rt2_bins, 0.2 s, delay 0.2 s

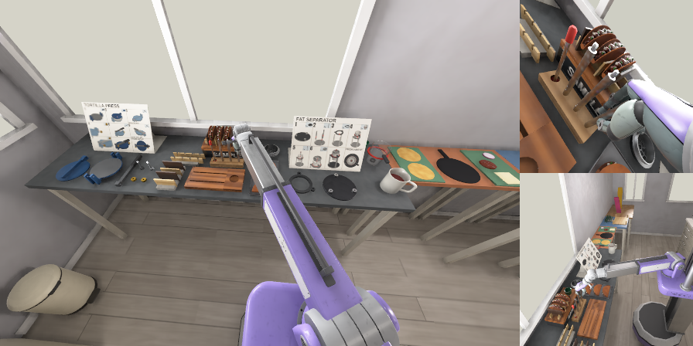R 787 371 114, 0 -1 -100, 92 39 0, 7, tips 16 37 122, 23 59 122, 6 58 123, -8 29 70, -16 30 61. Base. Head 5 48. Camera 35 179 780, 67 6 -74, 9 -100 0

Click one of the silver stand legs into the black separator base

0 128 128 134 128 128 128 255 128 127 129 128 129 128 128 128 128 128 128 127 128 128 128 128 128 128 128 128
